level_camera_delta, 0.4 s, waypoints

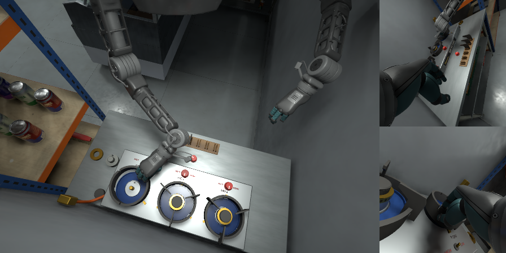R -140 794 124, -32 91 -28, -69 -42 -58, 2, tips 17 38 123, 20 57 126, 3 53 125, -13 54 121. L 388 661 350, 11 99 -13, 82 -2 57, 36, tips 15 -22 124, 24 -72 126, 7 -72 126, -10 -40 66. Base. Camera 917, 4 91 41, 100 -4 0

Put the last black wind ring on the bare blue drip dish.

R502500498499498504498t503534481i500476489m501490494r501494498 L500500500499501500499t500501500i500500500m500501500r500500500 B500500500
